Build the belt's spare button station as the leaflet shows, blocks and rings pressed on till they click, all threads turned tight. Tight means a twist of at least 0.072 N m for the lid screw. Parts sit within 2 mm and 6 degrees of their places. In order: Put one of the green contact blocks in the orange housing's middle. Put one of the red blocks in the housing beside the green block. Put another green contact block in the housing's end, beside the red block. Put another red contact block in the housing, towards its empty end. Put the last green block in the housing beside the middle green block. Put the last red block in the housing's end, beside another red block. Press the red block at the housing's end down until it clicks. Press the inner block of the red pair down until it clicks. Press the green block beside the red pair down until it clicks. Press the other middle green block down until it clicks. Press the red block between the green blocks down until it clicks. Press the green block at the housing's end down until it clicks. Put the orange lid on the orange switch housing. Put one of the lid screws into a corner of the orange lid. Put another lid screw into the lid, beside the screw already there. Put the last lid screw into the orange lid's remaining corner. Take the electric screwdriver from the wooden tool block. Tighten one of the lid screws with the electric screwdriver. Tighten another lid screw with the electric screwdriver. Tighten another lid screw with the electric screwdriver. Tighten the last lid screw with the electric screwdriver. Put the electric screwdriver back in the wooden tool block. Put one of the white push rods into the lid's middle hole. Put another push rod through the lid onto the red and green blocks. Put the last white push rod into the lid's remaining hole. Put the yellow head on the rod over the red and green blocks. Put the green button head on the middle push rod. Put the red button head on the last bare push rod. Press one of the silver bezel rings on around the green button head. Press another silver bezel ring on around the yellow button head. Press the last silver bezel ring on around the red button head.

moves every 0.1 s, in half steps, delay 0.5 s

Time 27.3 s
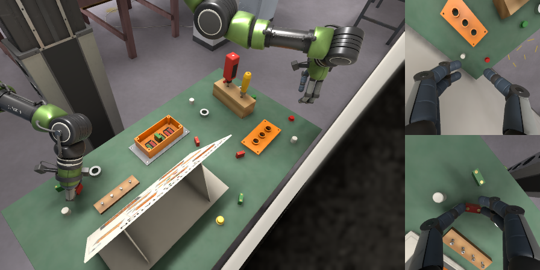C553 R410676335472596506487490599024t500479645i512518646m488522647e343601377 L594637403500600500508500600040t500529645i512472646m488472646e513582420

R623472611502424500500
R621474611502432500500
R621474611502440498500
R617476607502446498500
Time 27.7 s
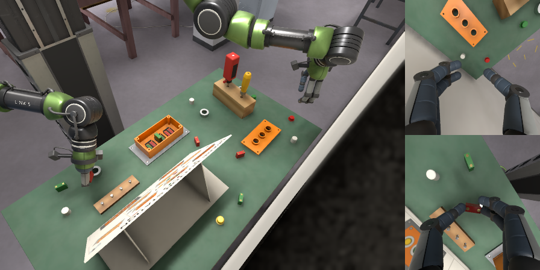C553 R425672348471596498462491592024t500479645i512518646m488522647e349604364 L594637403500600500508500600040t500529645i512472646m488472646e513582420

R608480598502448500500
R579498576502460500500
R550516549502472500500
R518534520
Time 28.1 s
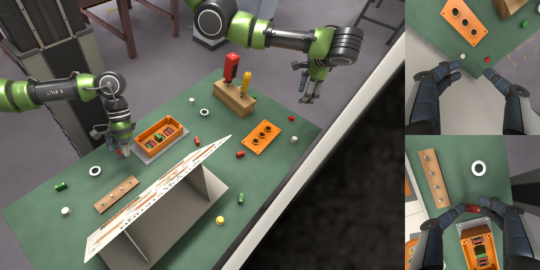C553 R444668365473595487431490571024t500479645i512518646m488522647e366608361 L594637403500600500508500600040t500529645i512472646m488472646e513582420

R500538504502496498500
R494530497
hold
R498504498500502500500
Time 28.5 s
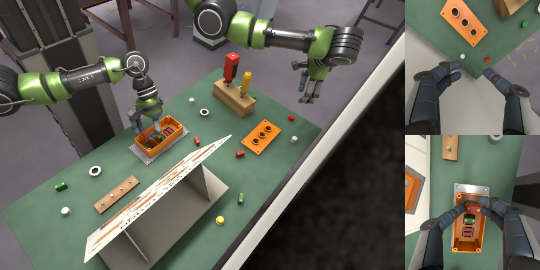C553 R462666381478595480414490549024t500479645i512518646m488522647e380609366 L594638404500600500508500600040t500529645i512472646m488472646e513582420

hold
hold
hold
hold
